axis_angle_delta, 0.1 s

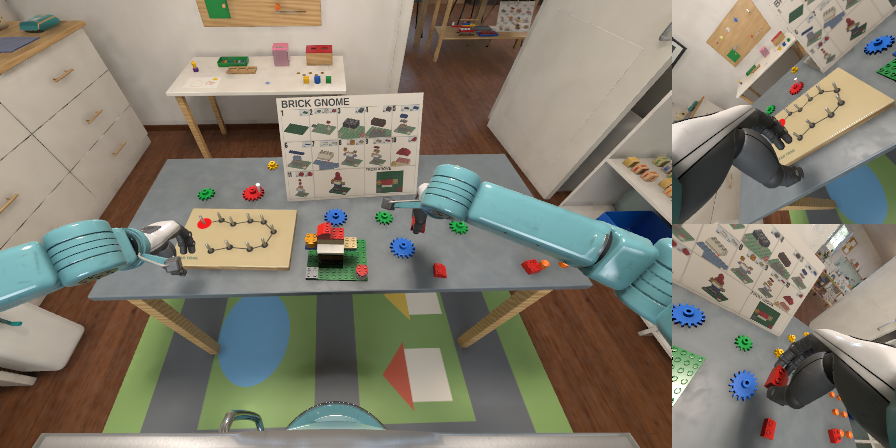R 522 -188 154, 0 0 -100, 95 -32 0, 26, tips 15 27 125, 24 67 126, 6 68 125. L 429 321 143, 0 0 -100, -99 -15 0, 38, tips 15 -20 125, 24 -73 125, 7 -73 125. Base. Head 0 52. Camera 139 0 630, 62 0 -78, 0 -100 0

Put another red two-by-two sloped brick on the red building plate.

right position: -0.3 6.3 1.0; rotation: 0.03 -0.01 1.00 7.5; gripper: 1.1; thumb: 0.2 2.0 -0.6; index: -0.2 -1.1 -0.3; middle: 0.0 -0.8 -0.3
left position: 0.0 0.0 0.0; gripper: 3.8; thumb: 0.0 0.1 0.0; index: 0.0 0.0 0.0; middle: 0.0 0.0 0.0
base: 0.0 0.0 0.0
